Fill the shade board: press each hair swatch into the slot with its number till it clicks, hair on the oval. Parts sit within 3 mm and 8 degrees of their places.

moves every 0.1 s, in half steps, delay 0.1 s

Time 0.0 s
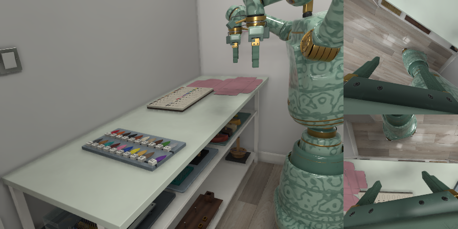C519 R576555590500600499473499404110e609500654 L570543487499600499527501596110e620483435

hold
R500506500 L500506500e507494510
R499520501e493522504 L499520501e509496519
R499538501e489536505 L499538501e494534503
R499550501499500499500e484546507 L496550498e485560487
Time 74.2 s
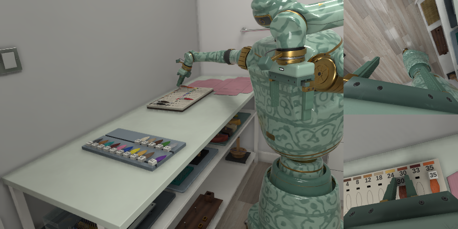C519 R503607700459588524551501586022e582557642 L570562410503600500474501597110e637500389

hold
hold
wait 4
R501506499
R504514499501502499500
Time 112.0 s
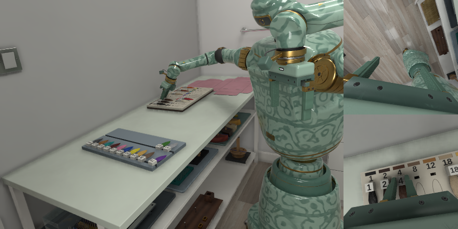C519 R475614654459587527551498586022e568553640 L570562410503600500474501597110e637500389

R500494497500500497510
R500494497500500497507
hold
hold
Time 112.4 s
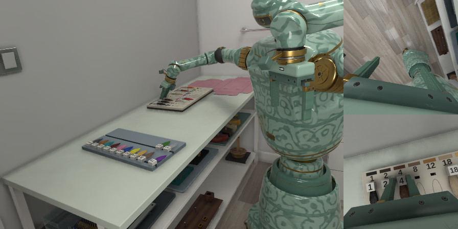C519 R475613653459587527551498586029e568552640 L570562410503600500474501597110e637500389

R501500501
R501486501
R502470496500498500500
R501456475499492499500
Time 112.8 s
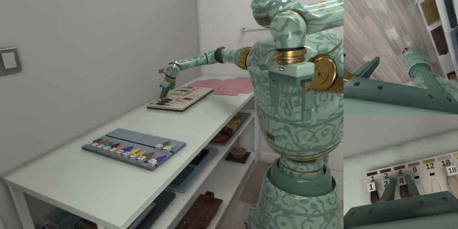C519 R475610653460588527551497586029e568552640 L570562410503600500474501597110e637500389

R499452446499486499500
R494468409499476496500
R493490382499468496500
R492502367497466494500
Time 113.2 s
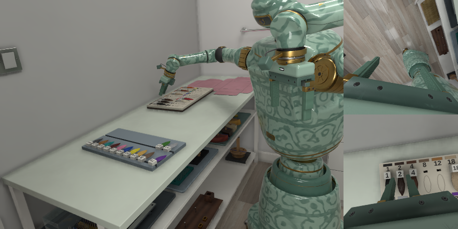C519 R473604636458589519537497593029e567551639 L570562410503600500474501597110e637500389

R495504364497466494500
R496504366497464494500
R498504367497464494500
R496504366497464494500e445482480
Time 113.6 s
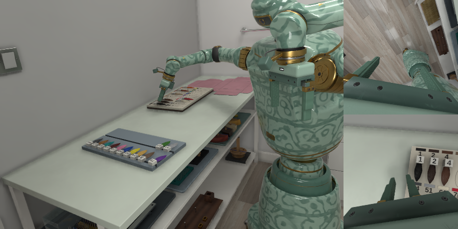C519 R472605607458591507512498599029e559550637 L570562410503600500474501597110e637500389

R499504366499464493500e440476474
R501500367500464494500
R502502368500464494500
R503502367499464493500
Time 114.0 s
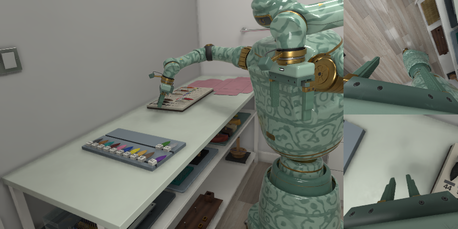C519 R472605579462592497486498599029e545545630 L570562410503600500474501597110e637500389

R505500369499466493500
R505500369500466494500e428478436
R506500367502464496500
R508500369503464494500
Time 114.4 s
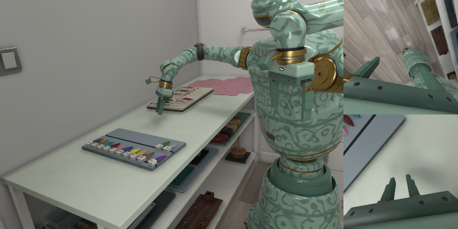C519 R473606551468594488461498592029e530541616 L570562410503600500474501597110e636500389

R509502370502466493500
R510502372500466494500
R510500369502464496500
R512500370503466494500e455492397
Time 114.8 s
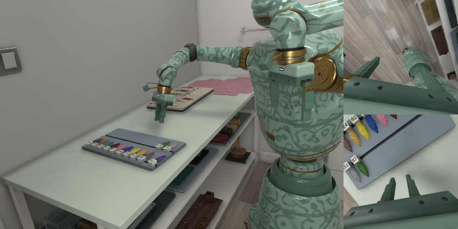C519 R475607523476596483439499579029e517540597 L570562410503600500474501597110e636500389

R512500370503466494500e462492390
R510498380503468497500
R511498393501470499500
R509500422501478499500
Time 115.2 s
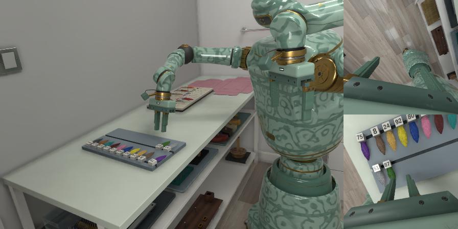C519 R477607497484597481422499562029e511539574 L570562410503600500474501597110e636500389

R504500452501488499500
R502498479500494500500
hold
hold
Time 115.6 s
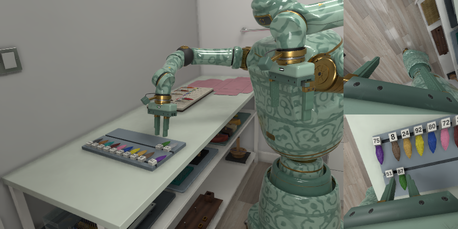C519 R478607490486597481418499557029e510539568 L570562410503600500474501597110e636500389

hold
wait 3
R494506494
R489514488497502500500
R486526483
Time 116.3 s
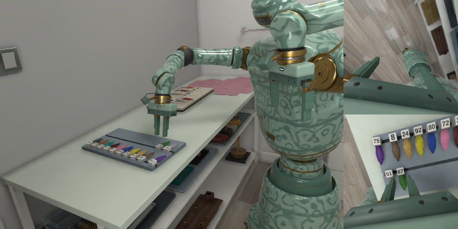C519 R477608490486597480418500558029e510541567 L570562410503600500474501597110e637500389

R485534481
R490534487
R497530494
R500524500
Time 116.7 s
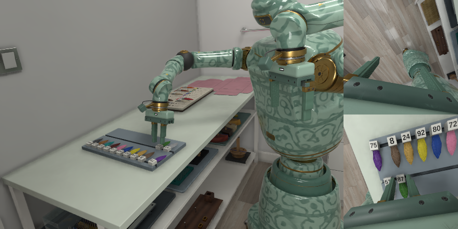C519 R475615487486597480419500558029e510545563 L570562410503600500474501597110e636500389

R501518501
R501510501
R501502501
hold
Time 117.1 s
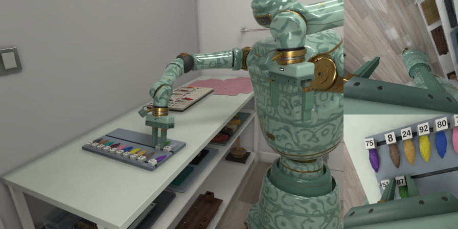C519 R475618487486597479419500558029e510547563 L570562410503600500474501597110e637500389

hold
hold
R500498500500500500471
hold
hold
